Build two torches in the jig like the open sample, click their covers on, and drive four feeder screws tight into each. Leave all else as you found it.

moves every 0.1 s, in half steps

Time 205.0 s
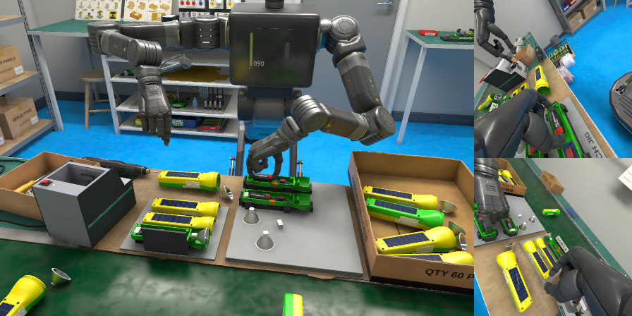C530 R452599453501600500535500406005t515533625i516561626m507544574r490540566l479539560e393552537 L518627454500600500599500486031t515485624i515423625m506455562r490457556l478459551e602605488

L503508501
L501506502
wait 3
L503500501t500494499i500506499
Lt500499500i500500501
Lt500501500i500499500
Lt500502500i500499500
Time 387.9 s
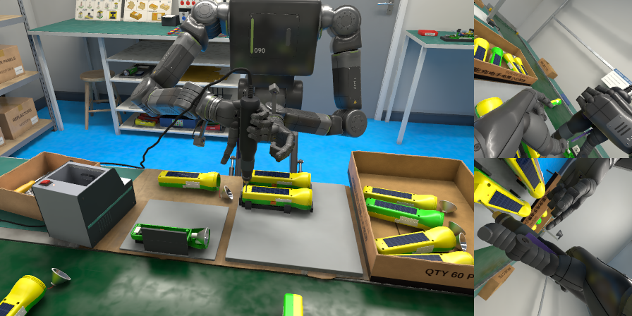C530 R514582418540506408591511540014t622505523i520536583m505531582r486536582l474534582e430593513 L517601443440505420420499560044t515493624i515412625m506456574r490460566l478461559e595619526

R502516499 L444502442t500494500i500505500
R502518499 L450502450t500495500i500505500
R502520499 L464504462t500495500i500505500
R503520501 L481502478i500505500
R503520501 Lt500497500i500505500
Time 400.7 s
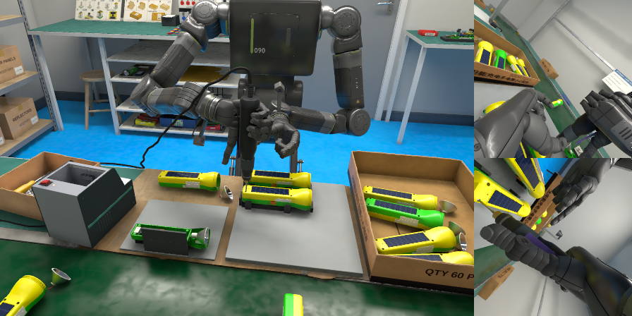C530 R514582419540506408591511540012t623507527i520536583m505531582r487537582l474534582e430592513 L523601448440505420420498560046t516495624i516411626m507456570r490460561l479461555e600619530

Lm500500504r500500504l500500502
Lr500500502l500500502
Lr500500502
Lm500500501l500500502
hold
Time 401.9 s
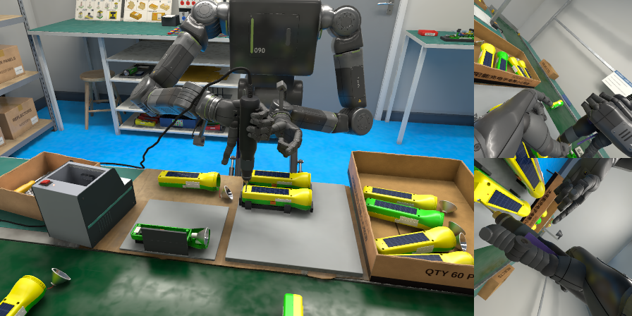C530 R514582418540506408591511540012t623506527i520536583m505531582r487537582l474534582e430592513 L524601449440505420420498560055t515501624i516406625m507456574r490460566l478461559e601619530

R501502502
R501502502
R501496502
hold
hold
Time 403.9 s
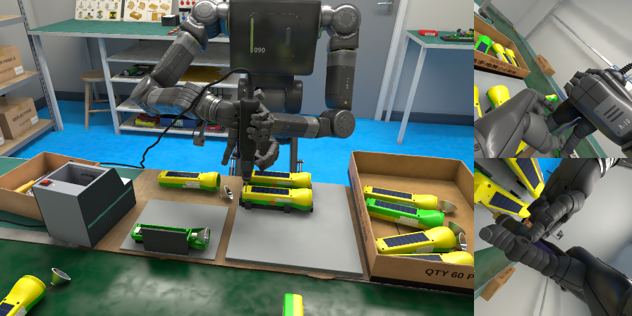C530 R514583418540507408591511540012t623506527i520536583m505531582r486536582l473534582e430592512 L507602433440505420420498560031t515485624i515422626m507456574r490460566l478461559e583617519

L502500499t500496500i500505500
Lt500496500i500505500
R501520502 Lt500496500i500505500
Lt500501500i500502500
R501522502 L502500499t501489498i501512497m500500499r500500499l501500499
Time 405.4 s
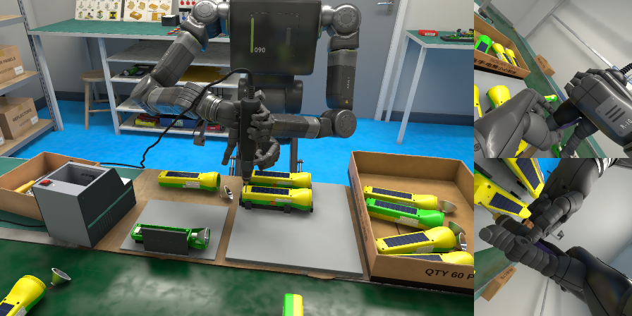C530 R514583418539508408591511540012t623506527i520536583m505531582r486536582l472534581e430592512 L507602433440504420420499560018t515477624i514431625m507456566r490460558l479461553e583617518

hold
Lm500499498r500499499l500499499
hold
hold
Lr499499499l500499500
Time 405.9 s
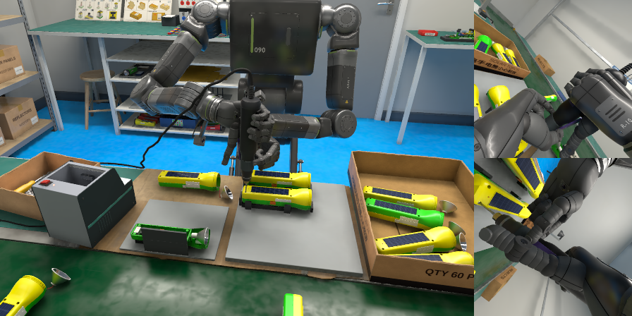C530 R514583418539508408591511540012t623506527i520536583m505531582r486536582l472534581e430591512 L507602433440504420420499560018t516477624i515431625m507455563r491459557l478459551e583617518

hold
hold
L500502496500500500500
hold
hold
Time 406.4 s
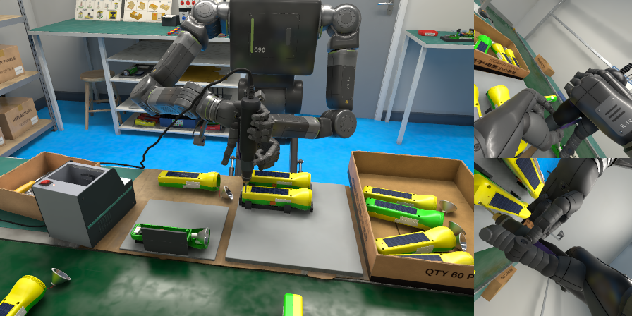C530 R514583418539508408591511540012t623506527i520536583m505531582r486536582l472534581e430591512 L507602433440503420420499560019t516477624i515431625m507455563r490458556l478458551e583617518

L501502497
hold
hold
hold
hold
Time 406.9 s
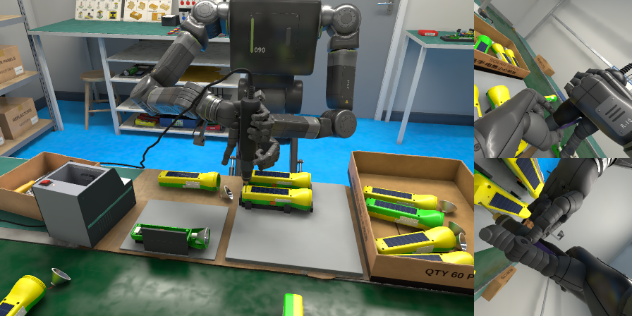C530 R514583418539508408591511540012t623506527i520536583m505531582r486536582l472534581e430591512 L507602433440504420420499560019t516477624i515431625m507455563r490458556l478458551e583617518

R502522504 L501504497t500479494i503522493r500499500
R500512504 L502508499502500499500t500494499i501507499
R500504504 L506508504t500501500i500499500r500501500
R498496505 L511506508t500501500i500499500r500501500
R500494504 L526500523t498499500i499498500
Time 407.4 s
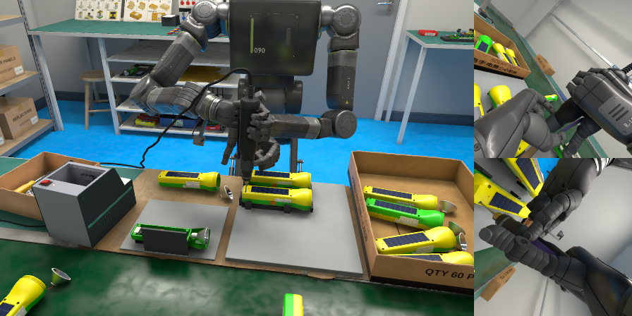C530 R514583418540507408591511540012t623506527i520536583m505531582r487536582l473534582e430592512 L507603434440505420420499560026t517483625i515429625m507455563r490459556l478458551e584617519

R500492504 L545492539t498497499i500498500
R502492504 L559488556t499502499i500494500m500501502r500500502l500501501
L563488563t499509500i500488500m500501506r500501504l501502503
L556488558t500514500i500484500l501503504
L543490544t500516500i500482500m500500506r500501506l501501505e548498526
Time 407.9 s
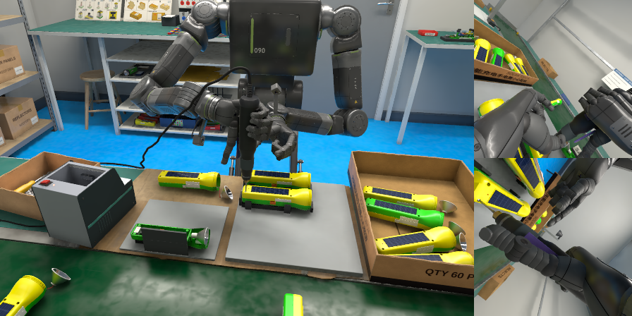C530 R514582419540506408591511540012t623506527i520536583m505531582r487537582l474534582e430592513 L521601446440505420420499560038t515489624i515417625m507456568r490460560l479460554e597619529

L524494527i500489500m499500506
L510498511r500500504l500500502
Ll500500502
Lm500500501r500500502
Ll500500502
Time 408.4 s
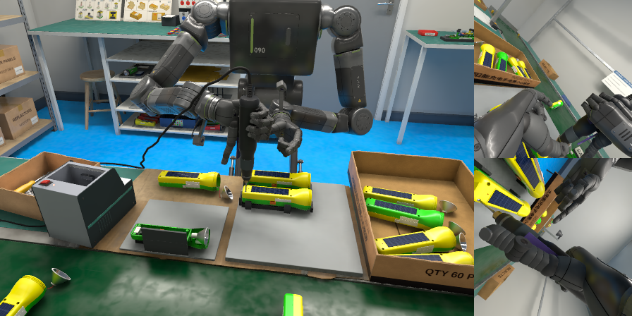C530 R514582418540506408591511540012t623506527i520536583m505531582r487537582l474534582e430592513 L523601450440505420420499560055t515501624i515406625m506456574r490460566l478461559e601619531

hold
hold
hold
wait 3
R501498502
hold
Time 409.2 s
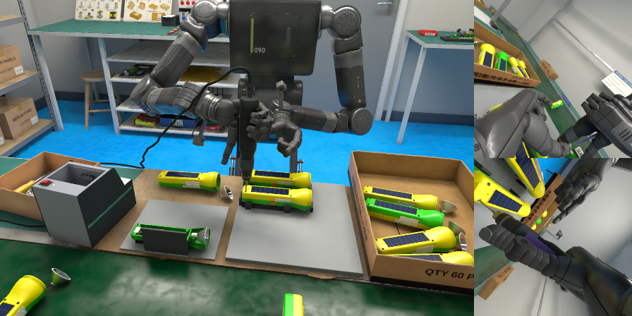C530 R514582418540506408591511540012t623506527i520536583m505531582r487537582l474534582e430592513 L523601449440505420420499560054t515501624i515406625m506456574r490460566l478461560e601619531

R500500500
R500500500
R501502502
R501504502
R501496502
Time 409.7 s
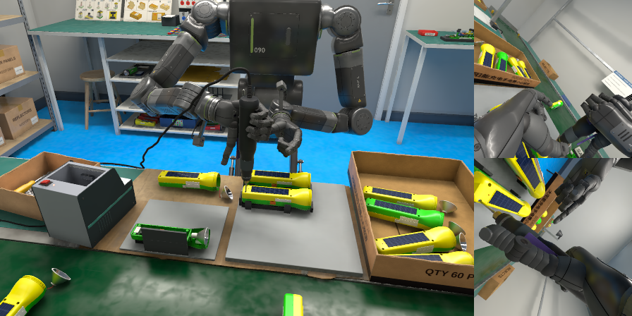C530 R514582418540506408591511540012t623506527i520536583m505531582r487537582l473534582e430592513 L523601450440504420420499560054t515501624i515406625m506456574r490460566l478461560e601619531

hold
hold
hold
hold
hold
hold
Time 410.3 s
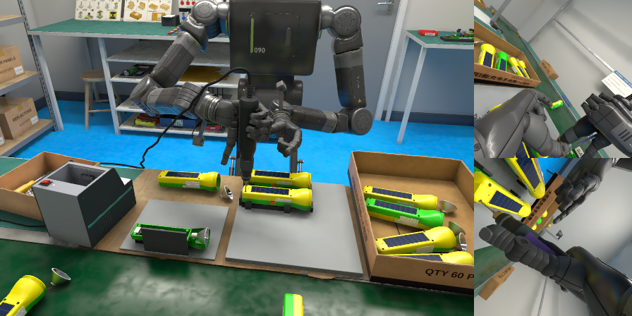C530 R514582418540506408591511540012t623506527i520536583m505531582r487537582l474534582e430592513 L523601450440505420420499560054t515501624i515406625m506456574r490460566l478461560e601619531

R501498502
R501502502
R503506501
R504512498
R504516498
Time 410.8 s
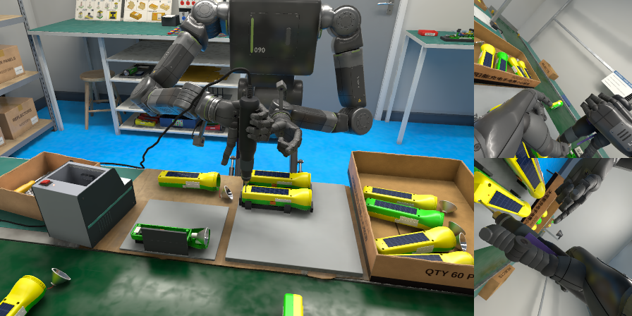C530 R514582418540506408591511540012t623506527i520536583m505531582r487537582l473534582e430592513 L523600450440504420420499560054t515501624i515406625m506456574r490460566l478461560e601619531

R502518499t499492506
R503520501t497490506
R503520501t497490502
R502520499t497492496r499502495
R502520499t499499494
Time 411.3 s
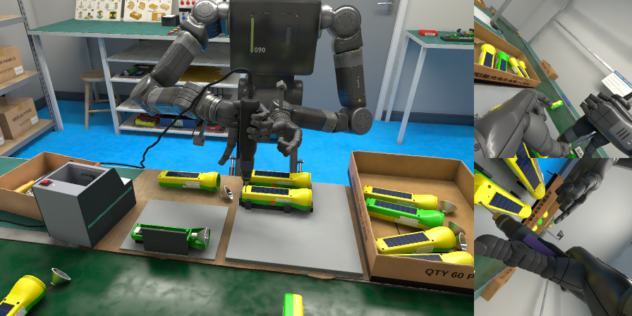C530 R514583418539508408591511540022t620497529i520536583m505531582r486537582l473534582e430592512 L524601450440504420420499560054t515501624i515406625m506456574r490460566l478461560e601619531

Rt501503496
hold
R501520502
hold
hold
Rt501500508 L494500492t500493500i500505500
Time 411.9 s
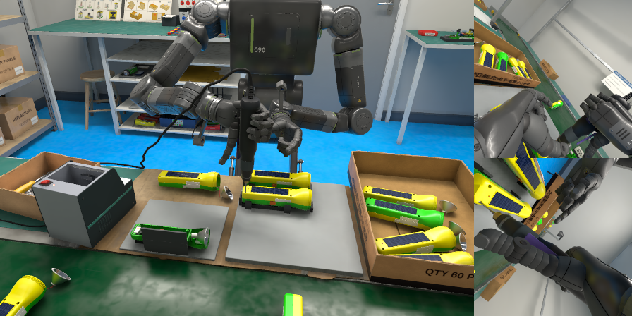C530 R514583418539508408591511540018t621500525i520536583m505531582r486537582l473534582e430591512 L524601450440504420420499560054t515501624i515406625m506456574r490460566l478461560e601619531

Rt500501512 L485500483
Rt500502510 L469500466t500494500i500505500
Rt499498501 L454502453503500501500t500494500i500505500
Rt500501495 L442504443t500494500i500505500
Rt500499494 L439504440503500501500t500495500i500505500
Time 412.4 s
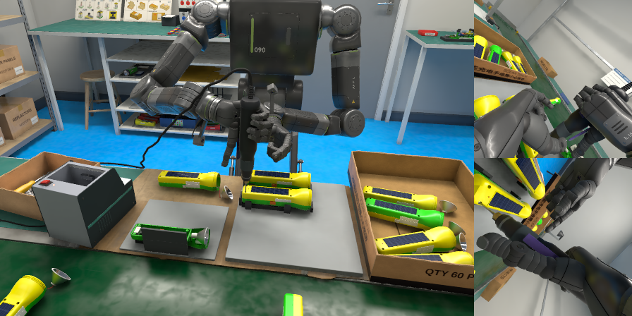C530 R514583418539508408591511540015t622504533i520536583m505531582r486537582l473534581e430591512 L515601441440505420420498560040t515491624i515414625m506456574r490460566l478461560e591619525

L449504449t500495500i500505500
L462502462i500505500
L481502478t500496500i500505500
Rt499496503 Lt500497500i500505500
Rt499496500 Lt500497500i500505500
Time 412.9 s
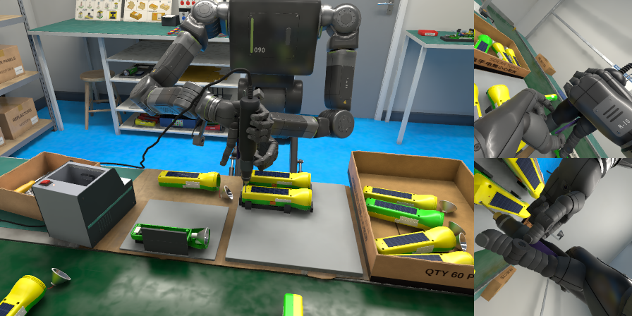C530 R514583418539508408591511540017t622502530i520536583m505531582r486537582l473534581e430591512 L506602433440505420420497560030t515485624i515422625m506456574r490460566l478461560e582617519

Rt499498496 Lt500497500i500505500
Rt499500494 Lt500496500i500505500
Rt500502495 Lt500496500i500505500
Rt501505497 Lt500501500i500505500
Lt500490499i501511498m500500499r500500499l501500499
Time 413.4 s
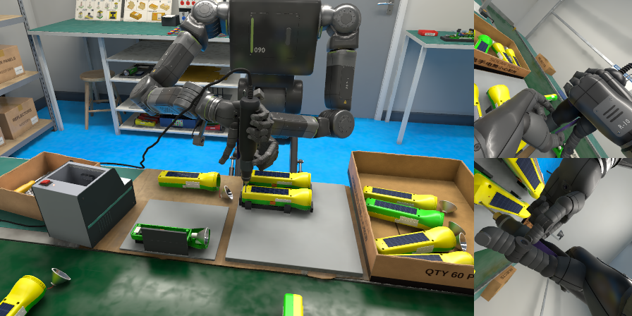C530 R514583418539508408591511540016t622502524i520536583m505531582r486537582l473534581e430591512 L506602433440505420420497560025t515482624i515427626m506456574r490460566l478461560e582617519

L502502499t502477495i503522494m500500497r500500497l501500497
R504522503 Lt503467490i504531489
L502504499i504530489m500500497r500500497l501500497
R503524501 Lt502471490i505533487m500500497r500500497l501500498e506498495
L502506499m500500497r500500497l501500498
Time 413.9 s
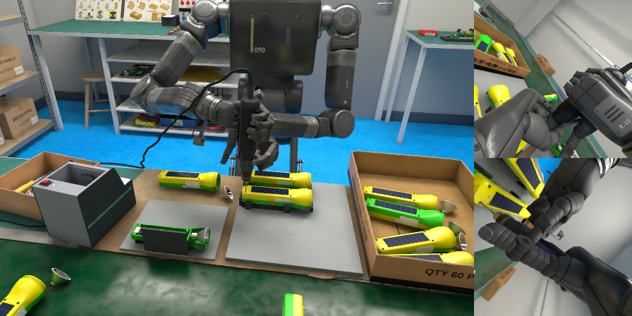C530 R514583418539508408591511540014t622505523i520536583m505531582r486537582l473534581e430591512 L506602433440505420420497560017t516476624i516430625m506456569r490460562l479461556e582617519

R501526502 L504506498i504533487m500500497r500500497l500500498
Lm500500497r500500497l500500498
hold
R503526501 L503502496m500500497r500499498l500499498
hold
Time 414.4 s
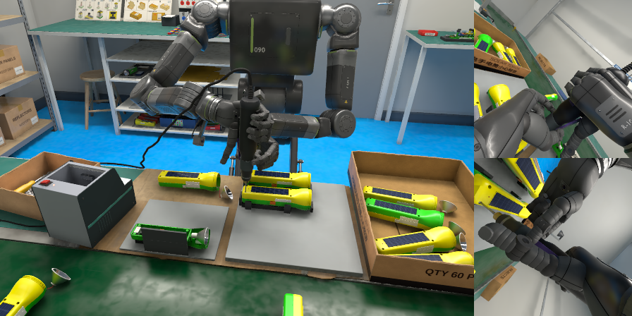C530 R514583418539508408591511540014t622505523i520536583m505531582r486537582l472534581e430591512 L506602433440505420420497560017t517476624i518431625m506456565r490460558l479460553e583617519

hold
Lm500499499r500499499l500499499
hold
R501522502 L504504498t500485496i500517495
R502512504 Lt500501500i500501500m500501501r500501501l500501501
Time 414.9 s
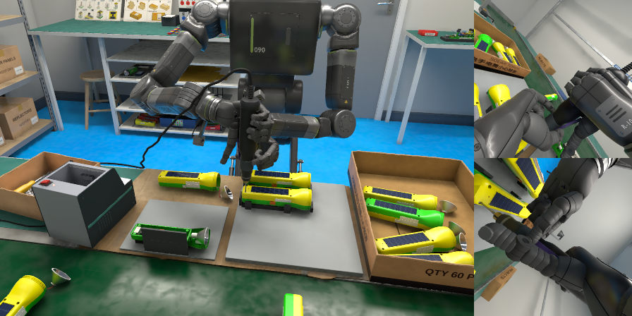C530 R514583418539508408591511540014t622505523i520536583m505531582r486537582l472534581e430591512 L507602433440505420420497560018t517477624i517431625m506455563r490459557l478459551e583617518

R500504504 L505504502i500499500
R500498504t499494511 L509502505t500500499i501498500
R500494504t500495508 L519498513t499497500i500499500
R499490503t500497504 L537494531t499497499i501498500
Rt499499498 L553490548t498503500i499492500m500500504r500500502l501500502
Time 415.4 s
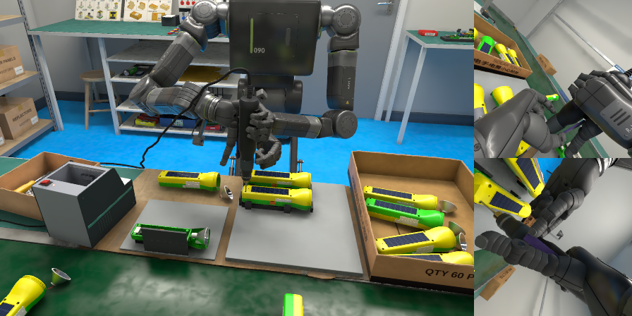C530 R514582418540507408591511540016t623503532i520536583m505531582r486537582l473534582e429592513 L510603436440506420420497560025t517482624i518428626m506456564r491460558l478460552e586618521

Rt498495499 L561488560t498511500i498486500m500500506r500501503l500500503
Rt498496498 L559488560t498516500i498483500m500500506r499499504l500501503
R502494499503500501500 L551490553t499514500i499485500m500500506r500500504l500500502
R501496493507500501500 L535492537i499492500l500500502e540498519
R499498489509500500500 L517496517r500500502e520498506
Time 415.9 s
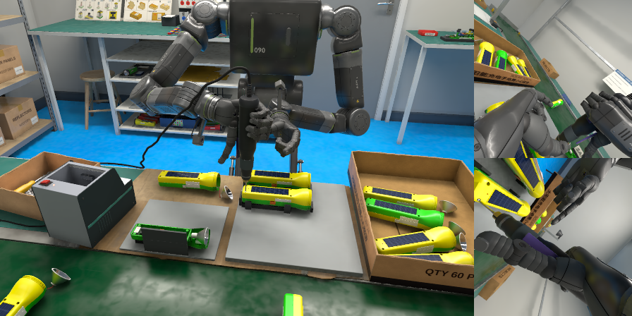C530 R514582418540507409591510540020t621499527i520536583m505531582r486537582l473534582e430591512 L523600449440506420420497560053t515499624i516406626m506457573r490460563l478460556e600619530

R499502485511500499500 L504498505m500500501r500500502l500500502
R498502486512500501500
R499500489512500501500 Lr500500502l501500502
R499498494509500500500
R500500496
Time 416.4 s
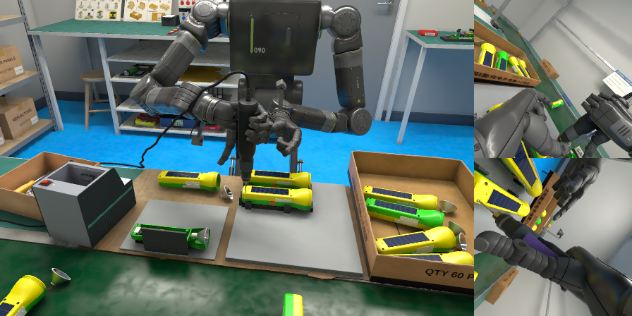C530 R513583414540514409591506541020t621499526i520536583m505531582r486537582l473534582e431590509 L523600449440505420420497560054t515501624i515406626m506457574r490460566l479460559e600619530

hold
hold
hold
hold
hold
hold
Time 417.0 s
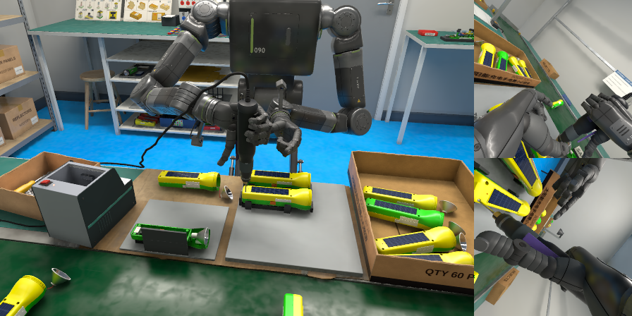C530 R513583414540514409591505541020t621499526i520536583m505531582r486537582l473534582e431590509 L523600449440505420420497560054t515501624i515406626m506457574r490460566l479460559e600619530

R502496504
R503496505503500501500
hold
hold
hold
hold
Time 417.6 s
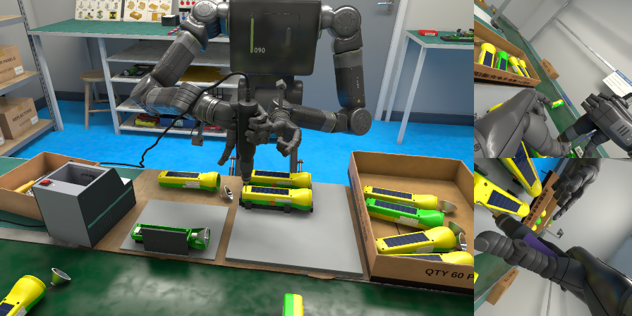C530 R513583414540514409591505541020t621499526i520536583m505531582r486537582l473534582e431590509 L523600449440505420420497560054t515501624i515406626m506457574r490460566l479460559e600619530

hold
hold
R501498502
hold
R498498501
hold
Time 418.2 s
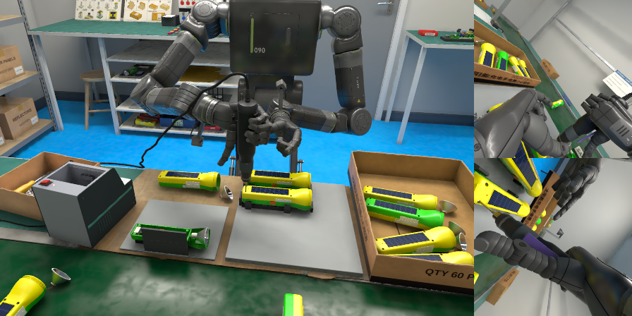C530 R513583414540514409591505541020t621499526i520536583m505531582r486537582l473534582e431590509 L523600449440505420420497560054t515501624i515406626m506457574r490460566l479460559e600619530

R501498502
R501500502
R501502502
R501502502
R501496502
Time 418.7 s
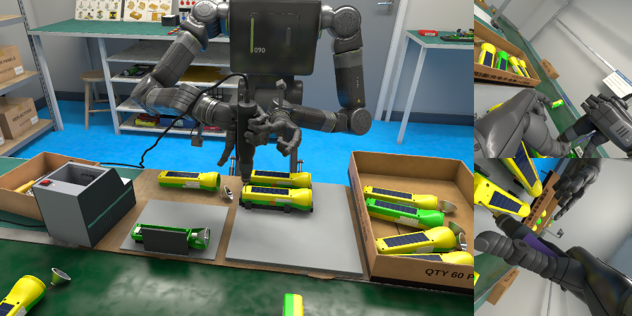C530 R513584414540514409591505541020t620499527i520536583m505531582r486537582l473534582e431590510 L523600449440505420420497560054t515501624i515406626m506457574r490460566l479460559e600619530

hold
hold
hold
hold
hold
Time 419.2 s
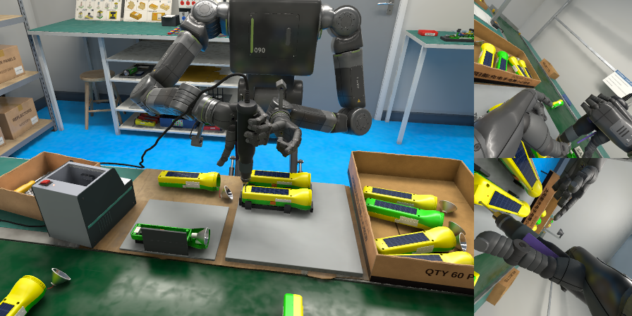C530 R513584414540515409591505541020t620499527i520536583m505531582r486537582l473534582e431590509 L523600449440505420420497560054t515501624i515406626m506457574r490460566l479460559e600619530

L495498494t500497500
R503498501 L486498484502500499500t500494500i500503499
R503502501 L469500468504500498500t500494500
R503506501 L454500453508500498500t500494500i500504500
R503512501 L443502440510500498500t500494500i500506500
